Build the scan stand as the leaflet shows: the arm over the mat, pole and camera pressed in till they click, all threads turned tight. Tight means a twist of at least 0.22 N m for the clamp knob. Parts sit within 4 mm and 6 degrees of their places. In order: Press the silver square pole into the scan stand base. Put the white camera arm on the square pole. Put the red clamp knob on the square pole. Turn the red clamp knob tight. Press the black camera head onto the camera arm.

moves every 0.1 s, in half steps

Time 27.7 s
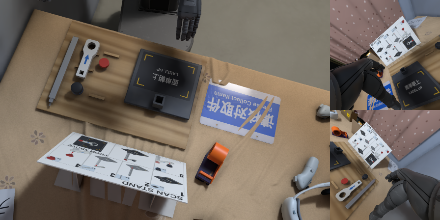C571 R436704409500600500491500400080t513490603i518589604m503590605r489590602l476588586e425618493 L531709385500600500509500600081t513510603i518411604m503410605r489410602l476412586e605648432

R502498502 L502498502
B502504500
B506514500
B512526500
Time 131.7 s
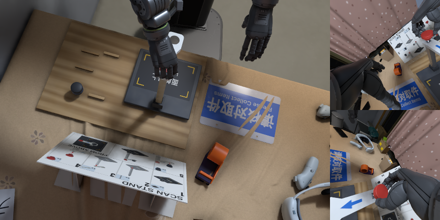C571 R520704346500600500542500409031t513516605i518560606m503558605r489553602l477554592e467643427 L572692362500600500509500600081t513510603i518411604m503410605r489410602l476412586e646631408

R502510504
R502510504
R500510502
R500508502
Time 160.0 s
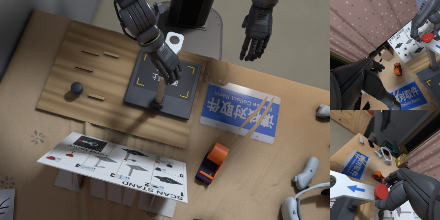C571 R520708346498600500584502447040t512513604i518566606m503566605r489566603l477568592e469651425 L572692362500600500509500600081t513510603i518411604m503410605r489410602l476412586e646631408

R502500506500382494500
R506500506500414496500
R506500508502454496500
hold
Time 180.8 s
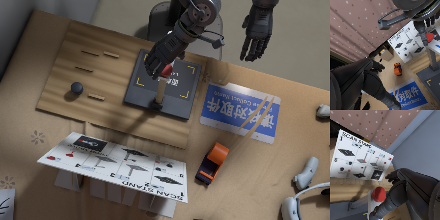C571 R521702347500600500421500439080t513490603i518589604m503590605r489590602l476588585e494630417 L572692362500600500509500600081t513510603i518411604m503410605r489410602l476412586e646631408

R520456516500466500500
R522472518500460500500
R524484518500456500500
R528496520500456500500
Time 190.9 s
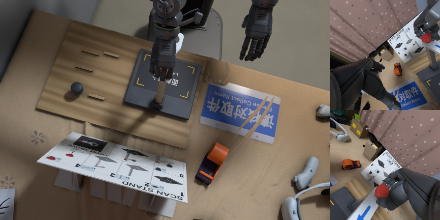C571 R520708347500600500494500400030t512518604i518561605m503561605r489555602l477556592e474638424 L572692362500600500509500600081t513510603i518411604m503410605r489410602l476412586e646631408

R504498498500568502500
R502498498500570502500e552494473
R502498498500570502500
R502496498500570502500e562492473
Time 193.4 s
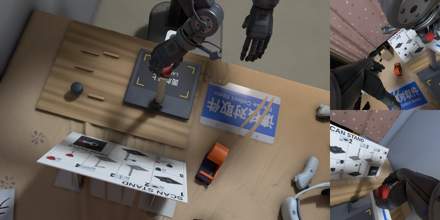C571 R520708346499600500410499456034t512515604i518562605m503562605r489556602l477557592e500632415 L572692362500600500509500600081t513510603i518411604m503410605r489410602l476412586e646631408

R500498506502382498500t499497499i500504500m500504500r500506500l500506500e372530534
R500498506500380498500t500495500r500508500l500509500e371550538
R498496504498380498500t500497500i500501500m501501500
R498498504498380498500t501500501
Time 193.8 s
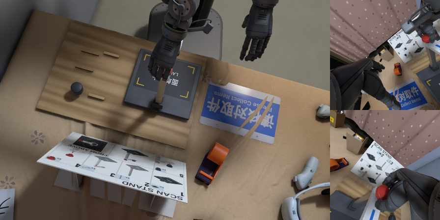C571 R521708347500600501462501408042t512511604i518566605m503566605r489564602l477566592e479637421 L572692362500600500509500600081t513510603i518411604m503410605r489410602l476412586e646631408

R500498504500382498500
R502496502498414498500t501502500
R500496500496454498500e486508508
Rt500501500
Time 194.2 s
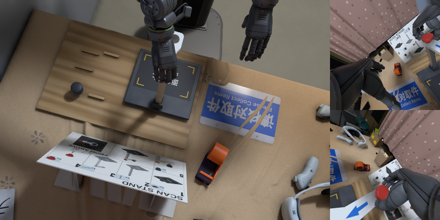C571 R521708347500600500524500403040t513513604i518565605m504565605r489566602l477568592e470641426 L572692362500600500509500600081t513510603i518411604m503410605r489410602l476412586e646631408

hold
hold
hold
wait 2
R500500504502500500500
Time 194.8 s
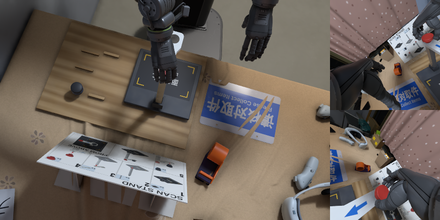C571 R520708347500600500527500404040t513513605i518565605m504565605r489566602l477568592e470640426 L572692362500600500509500600081t513510603i518411604m503410605r489410602l476412586e646631408

hold
hold
R502498504
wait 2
Rt500505500i500495500m500495500r500496500l500497500
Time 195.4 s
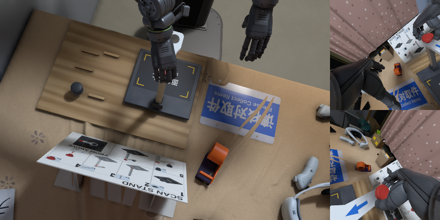C571 R520708347500600500527500404039t513513605i518565605m504565605r489566602l477568592e470640426 L572692362500600500509500600081t513510603i518411604m503410605r489410602l476412586e646631408

Rr500495500l500496500
Rt500505500i500495500m500495500r500495500
Rt500501500i500499500m500499500r500495500l500496500
Rt501512498i500494499m500497499r500495500l500493500
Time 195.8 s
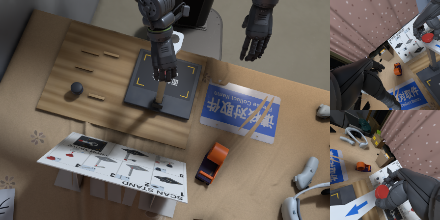C571 R520708347500600500527500404034t513515605i518562606m504562606r489560602l477563592e470640426 L572692362500600500509500600081t513510603i518411604m503410605r489410602l476412586e646631408

Rt502526492i499486496m500493497
Rt504537485i499480494m500490496
Rt504535486
Rt504535486i499479494m500488497r500498500l500499500
R502498500500506500500
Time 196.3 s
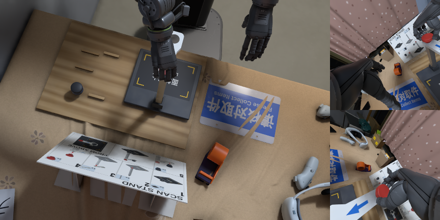C571 R520708347500600500527500404030t512519604i518561605m503561605r489556602l477558592e470640426 L572692362500600500509500600081t513510603i518411604m503410605r489410602l476412586e646631408

R502498500498514500500
R502498500498524502500
R500498500500534502500
R500498500500542500500
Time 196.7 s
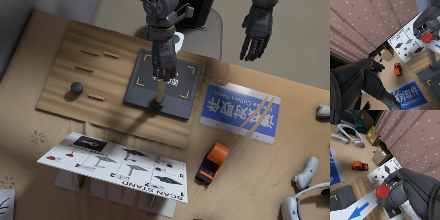C571 R521708347500600500515500401030t511518604i518561605m503561606r489554602l477557592e471639425 L572692362500600500509500600081t513510603i518411604m503410605r489410602l476412586e646631408

R500498500500546500500
R500498500500548500500
R500498500500550502500
R500498500500550502500t508535485
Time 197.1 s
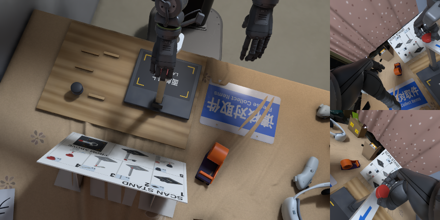C571 R521708347500600500491500400030t510518604i518561605m503561606r489554602l477557592e475638423 L572692362500600500509500600081t513510603i518411604m503410605r489410602l476412586e646631408

R498498500500550502500e536494480
R498498500500550500500
R498498500500550500500
R498498500498550500500
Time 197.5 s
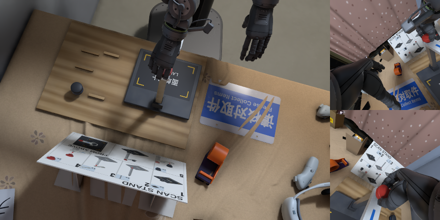C571 R521708347500600500458501409030t508518604i518560605m503561606r489554602l477557592e481638420 L572692362500600500509500600081t513510603i518411604m503410605r489410602l476412586e646631408

R498498502500544502500t512536485m501487495
R498498502500534502500
R498498502500526500500
R498498502500520500500t514536485
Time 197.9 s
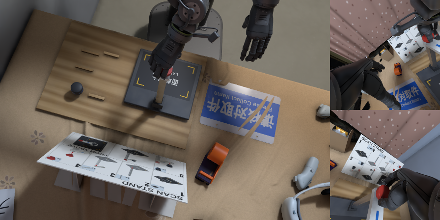C571 R521708346500600500440500420030t507518604i519559605m505562606r489555602l477557592e485638417 L573692362500600500509500600081t513510603i518411604m503410605r489410602l476412586e646631408

R498498504500518500500e520498492
R498498504500518500500t515536484
R500498502500498500500
R498498502500492500500t516536484m499486495
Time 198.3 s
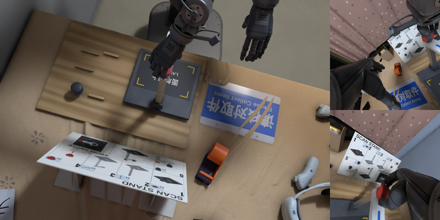C571 R521708346500600500434500425030t507519604i519559605m505562606r489555602l477557592e487638417 L572692362500600500509500600081t513510603i518411604m503410605r489410602l476412586e646631408

R498498504
hold
hold
Rt511526492i498486496m499490497
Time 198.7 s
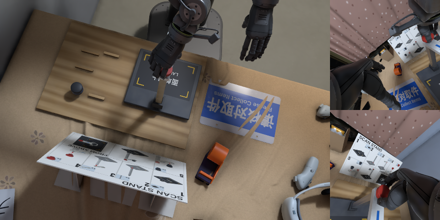C571 R521708346500600500437500423030t510519604i519560606m504562605r489555602l477557592e486638417 L572692362500600500509500600081t513510603i518411604m503410605r489410602l476412586e646631408

Rt503508499i499496499m500497499
Rt500499500i500501500m500501500r500501500l500501500
Rt500499500i500501500m500501500r500502500l500502500
Rt500499500i500502500m500502500r500503500l500503500
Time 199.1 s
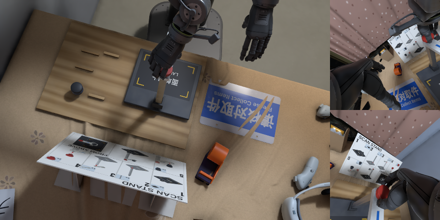C571 R521708346500600500436500423035t509516604i519562606m504564606r489556602l477559592e486638417 L572692362500600500509500600081t513510603i518411604m503410605r489410602l476412586e646631408

Rt500499500i500502500m500502500r500503500l500503500
Rt501493499i500506500m500506500r500508500l500508500
Rt502489500i499510500m500510500r500511500l500514500
Rt502487500i499513500m500514500r500517500l500516499
Rt502492500m500509499
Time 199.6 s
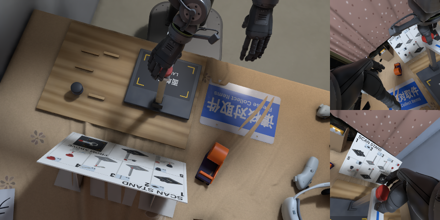C571 R521708346500600500436500423055t511505604i518572606m504575606r489569602l477574592e486638417 L572692362500600500509500600081t513510603i518411604m503410605r489410602l476412586e646631408

Ri499504500m499502500
hold
Rm500498500
hold
R500496502
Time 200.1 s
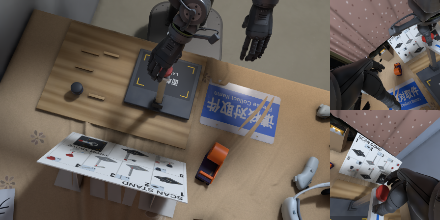C571 R521708346500600500436500423062t512502604i517576606m503576605r489576602l477576591e486638417 L572692362500600500509500600081t513510603i518411604m503410605r489410602l476412586e646631408

R498486502
R492476504500498500500
R472464508500494500500
R450464511500490500500
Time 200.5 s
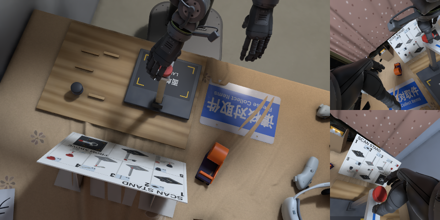C571 R519705347500600500437500422062t512502604i517576606m504576605r489576602l477576591e484636419 L572692362500600500509500600081t513510603i518411604m503410605r489410602l476412586e646631408

R424488515500482500500
R406518519500476500500
R398546521500474500500
R400562521500476500500
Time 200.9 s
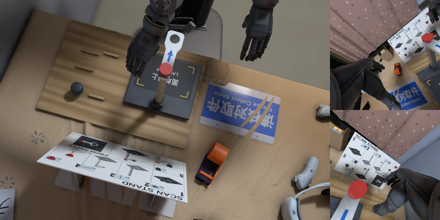C571 R504706349500600500448500415062t512502604i517576606m504576605r489576602l477576591e471638426 L572692362500600500509500600081t513510603i518411604m503410605r489410602l476412586e646631408

R406570519500478500500e433558541
R410576519500480500500e444560537
R412580519500482500500
R412582519498482500500e458558537
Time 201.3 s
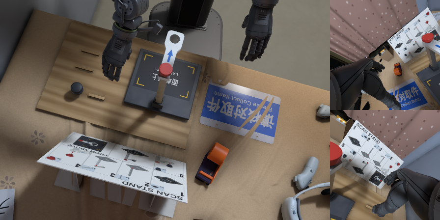C571 R489718351500600500458500409062t512502604i517576606m504576605r489576602l477576591e459647434 L572692362500600500509500600081t513510603i518411604m503410605r489410602l476412586e646631408

R412584519498482500500e464560536
R414584517500482500500e474554528
R414584517500482500500
R416584517498482500500e486554520
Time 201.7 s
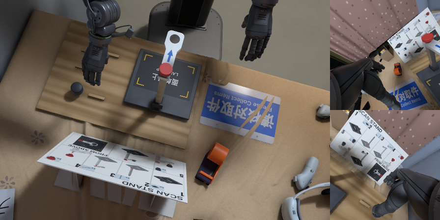C571 R471736354500600501470501404062t512502604i517576606m504576605r489576602l477576591e454657440 L572692362500600500509500600081t513510603i518411604m503410605r489410602l476412586e646631408

R418584517498480500500
R418584517498480500500
R422584517500480500500e508552496
R430582515498482500500e514556490
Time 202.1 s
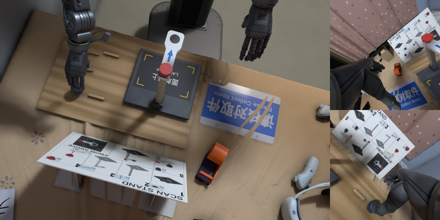C571 R457749357501600501481501402062t512502604i517576606m504576605r489576602l477576591e453665442 L572692362500600500509500600081t513510603i518411604m503410605r489410602l476412586e646631408

R444576511498486502500e518562490
R458566505498490502500e522564490
R474554504
R490542504
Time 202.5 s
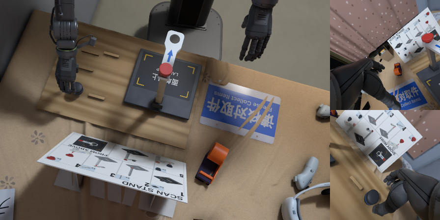C571 R447763358500600501490501401062t512502604i517576606m504576605r489576602l477576591e456676441 L572692362500600500509500600081t513510603i518411604m503410605r489410602l476412586e646631408

R498526504
R502512502
hold
hold
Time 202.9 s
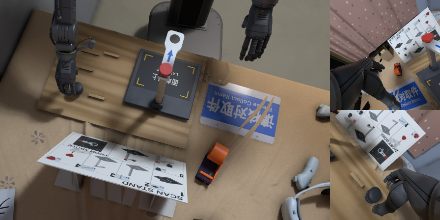C571 R446768359500600500490500400062t512502604i517576606m504576605r489576602l477576591e457680441 L572692362500600500509500600081t513510603i518411604m503410605r489410602l476412586e646631408

hold
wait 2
R506494502
hold
R506494502
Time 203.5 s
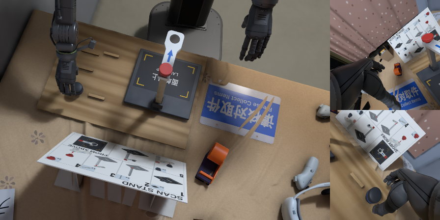C571 R446768358500600500490500400062t512502604i517576606m504576605r489576602l477576591e457679441 L572692362500600500509500600081t513510603i518411604m503410605r489410602l476412586e646631408

hold
R504496502
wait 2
R504504502
R504512500
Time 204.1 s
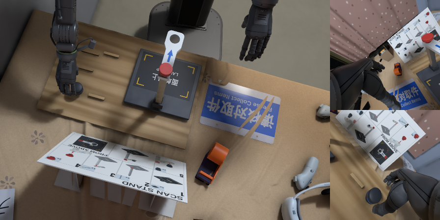C571 R446768358500600500490500400062t512502604i517576606m504576605r489576602l477576591e457680441 L572692362500600500509500600081t513510603i518411604m503410605r489410602l476412586e646631408

R504526500498500500500
R502536500
R502538500
R502532502
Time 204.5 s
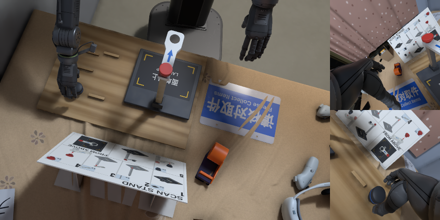C571 R446774358500600500490500400062t512502604i517576606m504576605r489576602l477576591e461686440 L572692362500600500509500600081t513510603i518411604m503410605r489410602l476412586e646631408

R502520504
R504510504
hold
R502498502
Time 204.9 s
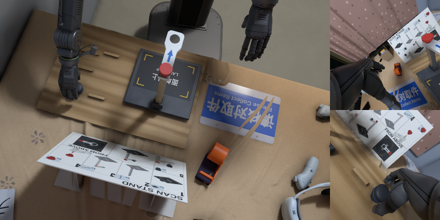C571 R446777358500600500490500400062t512502604i517576606m504576605r489576602l477576591e463690440 L572692362500600500509500600081t513510603i518411604m503410605r489410602l476412586e646631408

hold
hold
hold
R504498504t500507500i500497499m500495500r500495500l500495501
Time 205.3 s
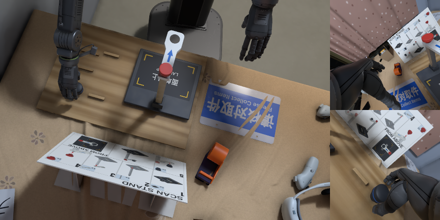C571 R446777358500600499490499400062t512502604i517576606m504576605r489576602l477576591e463690440 L572692362500600500509500600081t513510603i518411604m503410605r489410602l476412586e646631408

R504500504500498500500l500495501
Rt500506500i500496500m500495500r500495500l499496500
Rt500505500i500494500m500495500r500495500l499500499
R502498502t500505500i500494500m500495500r500495500l499502498
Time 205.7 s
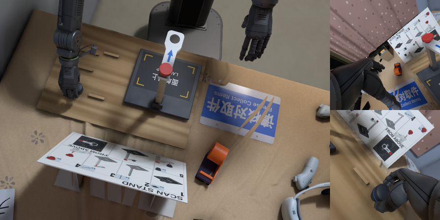C571 R446778358500600500491500400049t512509604i517571605m504570605r489570602l478568593e464691440 L572692362500600500509500600081t513510603i518411604m503410605r489410602l476412586e646631408

Rt500505500i500495500m500495500r500495500
Rt500504500i500495500m500495500r500495500
Rt500504500i500495500m500495500r500495500l500497499
Rt500504500i500495500m500495500r500495500l500494500
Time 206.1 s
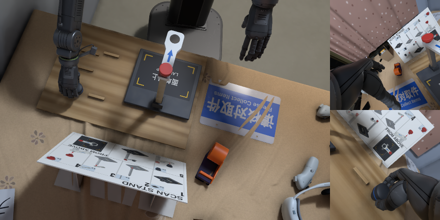C571 R446778358500600500491500400038t512514604i517565605m504564605r489564602l477569591e464691440 L572692362500600500509500600081t513510603i518411604m503410605r489410602l476412586e646631408

Rt500499500i500501500m500495500r500495500l500494500
Rt501508499i500497499m500498499l500493500
Rt501518497i500492499m500497499
hold
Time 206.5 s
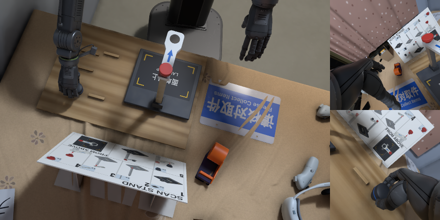C571 R446778358500600500491500400035t513515604i518564605m504563605r489559602l477561591e464691440 L572692362500600500509500600081t513510603i518411604m503410605r489410602l476412586e646631408

Ri500492499m500496499
Rt501516496i500489498m500493498r500498500l500498500
R504494502t501517496i499488498m500492498
R504484504t501518496r500498500
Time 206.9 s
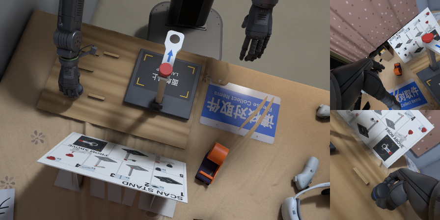C571 R446778358500600500491500400034t512516604i518564605m503563605r489557602l477558591e464691440 L572692362500600500509500600081t513510603i518411604m503410605r489410602l476412586e646631408

R508470506i499488498
R518448508500498500500t502519496
R534426510500494500500t502520495i500487498m500492498e458414501
R552412515502484500500t502523494i500486497m500491498e458404509
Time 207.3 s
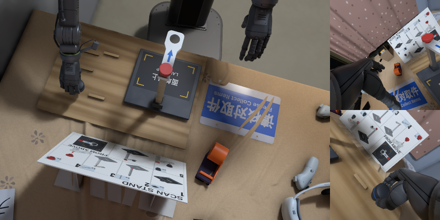C571 R449768358500600499494499400034t513516604i518564606m503562605r489556602l477558591e458681440 L572692362500600500509500600081t513510603i518411604m503410605r489410602l476412586e646631408

R570406521502474498500i500485497e458418525
R582404523502468498500
R588402521500466500500
R588400521500466500500
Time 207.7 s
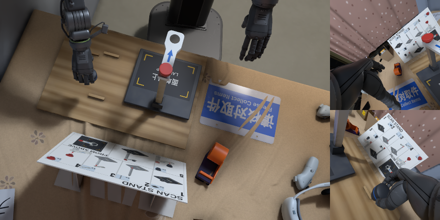C571 R463752361500600499512499401034t512516604i518563605m503562606r489556602l477558591e451667445 L572692362500600500509500600081t513510603i518411604m503410605r489410602l476412586e646631408

R590400519500466500500
R590400519502468498500
R590400519502468498500
R590400519502470498500e494462506
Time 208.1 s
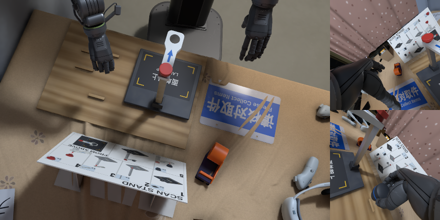C571 R476736364500600500529500404034t512516604i518563605m503562606r489556602l477558591e447660450 L572692362500600500509500600081t513510603i518411604m503410605r489410602l476412586e646631408

R590398519500470500500e500460502
R592400519500470500500
R592402519502468500500
R592404519502468498500
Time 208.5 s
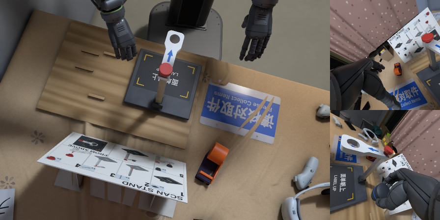C571 R492719367500600499546500411034t512516604i518563605m503562606r489556602l477558591e447653451 L572692362500600500509500600081t513510603i518411604m503410605r489410602l476412586e646631408

R592406519502468498500
R596410519500466500500
R598414521500464500500e520466470
R598426521500460500500e526468462
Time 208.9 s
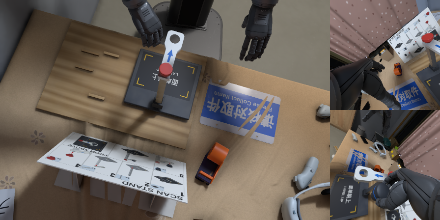C571 R510701371500600500565500424034t512516604i518563605m503562606r489556602l477558591e449648448 L572692362500600500509500600081t513510603i518411604m503410605r489410602l476412586e646631408

R594442519502460500500e531472458
R586466517502464500500
R574490517500472498500
R552512513500482498500
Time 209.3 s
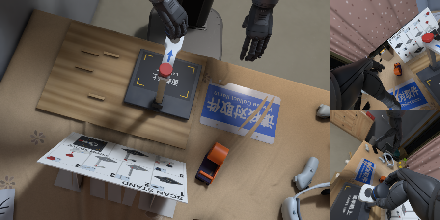C571 R525696374500600500579500439034t512516604i518563605m503562606r489556602l477558591e454644441 L572692362500600500509500600081t513510603i518411604m503410605r489410602l476412586e646631408

R532522508
R514522506500496500500
R506512504
hold
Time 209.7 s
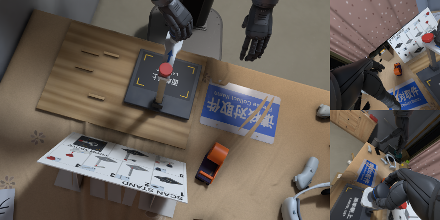C571 R528700374500600500581500442034t512516604i518563605m503562606r489556602l477558591e456646439 L572692362500600500509500600081t513510603i518411604m503410605r489410602l476412586e646631408

R502500502
R502500502
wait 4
R500498504
R498500504
hold
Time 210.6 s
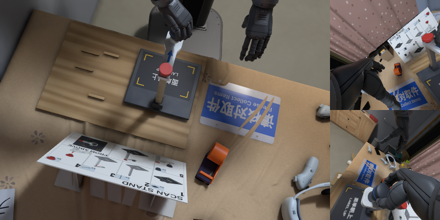C571 R528700374500600500581500442034t512516604i518563605m503562606r489556602l477558591e455646439 L572692362500600500509500600081t513510603i518411604m503410605r489410602l476412586e646631408

R500500502
hold
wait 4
Rt501524493i498486496m502491497
hold
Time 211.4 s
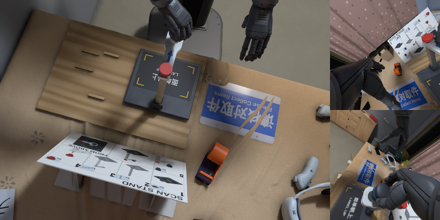C571 R527700374500600500581500442034t512516604i518563605m503562606r489556602l477558591e455646439 L572692362500600500509500600081t513510603i518411604m503410605r489410602l476412586e646631408

hold
R502500502
R502504502
R502508504
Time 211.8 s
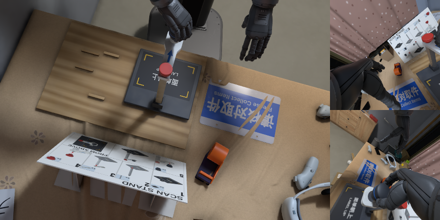C571 R527701374500600500581500442034t512516604i517563605m504562606r489556602l477558591e455646439 L572692362500600500509500600081t513510603i518411604m503410605r489410602l476412586e646631408

R502510504500498500500
R502510504
R502510502
R502510502
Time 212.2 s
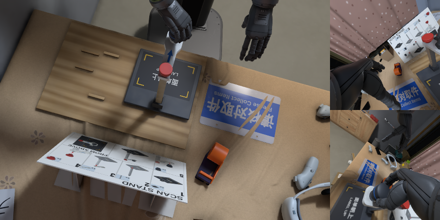C571 R527703374500600500582500442034t512516604i517563605m504562606r489556602l477558591e455647439 L572692362500600500509500600081t513510603i518411604m503410605r489410602l476412586e646631408

R502510502
R502512504
R502512504
R502512502
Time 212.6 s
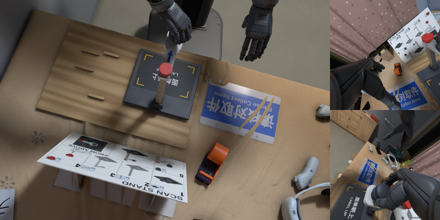C571 R527705375500600500582500442034t512516604i517563605m504562606r489556602l477558591e456648438 L572692362500600500509500600081t513510603i518411604m503410605r489410602l476412586e646631408

R500510502
R500508502
Rt503524493i500486497m500491497
hold
